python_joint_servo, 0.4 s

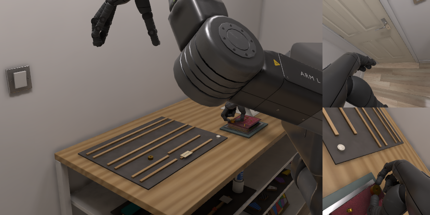R joints -44 38 64 84 84 -66 -52, 130 -677 37, 0 0 -100, 100 -8 0, 11, tips 17 28 106, 20 65 108, 6 44 69, -10 41 62, -21 40 56. L joints 112 22 -61 88 74 -112 59, 466 82 531, 0 0 -100, -100 0 0, 96, tips 15 12 123, 21 -106 124, 4 -106 125, -13 -107 122, -28 -104 102. Torso joints 360. Base. Camera 332 787 646, 8 -93 -35, -100 -9 0
right.servo_j([-0.771, 0.661, 1.111, 1.460, 1.460, -1.151, -0.907])
right.gripper.move(0.011)
right.move_thumb(0.017, 0.028, 0.106)
right.move_index(0.020, 0.065, 0.108)
right.move_middle(0.006, 0.044, 0.069)
right.move_ring(-0.010, 0.041, 0.062)
right.move_little(-0.021, 0.040, 0.056)
left.servo_j([1.947, 0.391, -1.062, 1.538, 1.287, -1.950, 1.029])
left.gripper.move(0.096)
left.move_thumb(0.015, 0.012, 0.123)
left.move_index(0.021, -0.106, 0.124)
left.move_middle(0.004, -0.106, 0.125)
left.move_ring(-0.013, -0.107, 0.122)
left.move_little(-0.028, -0.104, 0.102)
torso.move(0.360)
base.move(0.000, 0.000, 0.000)

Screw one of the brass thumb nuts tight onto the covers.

right.gripper.move(0.001)
right.move_thumb(0.008, 0.036, 0.106)
right.move_index(0.028, 0.057, 0.108)
right.move_ring(-0.010, 0.041, 0.061)
right.move_little(-0.022, 0.040, 0.055)
